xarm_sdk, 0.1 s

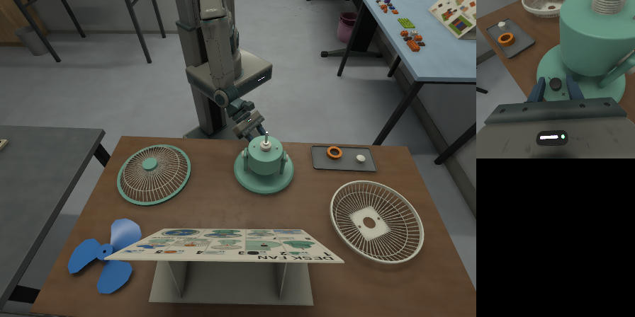R 523 -220 791, 80 7 -59, 9 -100 -1, 42. Base. Camera 873 -643 1430, -46 39 -79, 68 74 -3
arm.set_servo_cartesian([522.6, -220.3, 790.5, -179.2, -53.5, 4.3])
arm.set_gripper_position(323)
base.move(0.0, 0.0, 0.0)

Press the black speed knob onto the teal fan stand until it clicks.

arm.set_servo_cartesian([522.0, -219.8, 791.9, -179.1, -53.7, 4.2])
arm.set_gripper_position(373)
base.move(0.1, 0.0, 0.0)
